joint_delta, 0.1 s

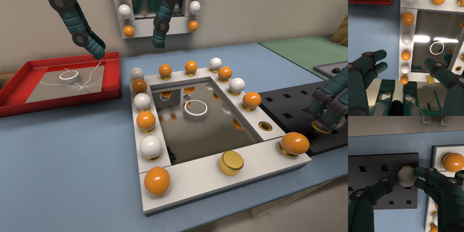R joints 44 83 -47 135 -105 82 146, 310 -295 73, 0 -1 -100, -11 99 -1, 23, tips 0 -20 144, 12 20 146, -12 20 146. L joints 96 38 -71 105 -90 90 3, 406 14 172, 0 0 -100, 12 -99 0, 64, tips 0 41 145, 12 -40 146, -12 -40 146. Torso joints 470. Base. Head -9 46. Camera 187 -13 242, 69 -11 -72, -16 -99 0

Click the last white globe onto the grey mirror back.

R522508518511536521507485t500527487i500478491m500477491 L500500500500500500500501t500500500i500499500m500499500 B500500500
